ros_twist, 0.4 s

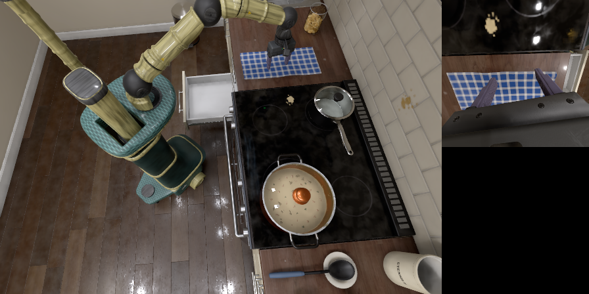R 591 -351 1047, -5 -9 -99, -83 56 -1, 80. Camera -134 -642 1864, 26 26 -93, 64 -76 -3

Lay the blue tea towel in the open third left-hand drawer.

twist: {linear: {x: 0.148, y: 0.121, z: -0.133}, angular: {x: 0.14, y: -0.07, z: -0.28}}
gripper: {position: 0.080}
